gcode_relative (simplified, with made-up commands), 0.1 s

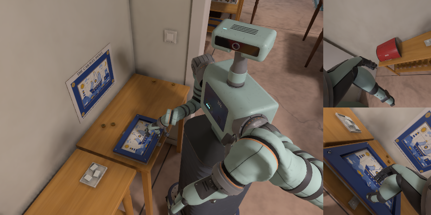R 296 -203 62, 0 -1 -100, 81 -59 1, 39, tips 12 13 104, 18 65 106, 3 65 105. L 377 416 575, 0 0 -100, -100 0 0, 81, tips 13 10 103, 18 -89 104, 3 -90 105. Base. Camera 511 601 1092, -23 -68 -70, -95 31 0

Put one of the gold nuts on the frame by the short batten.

T1 G91 G1 X14.4 Y-16.1 Z1.0 A-0.4 B0.0 C7.5 S39.1
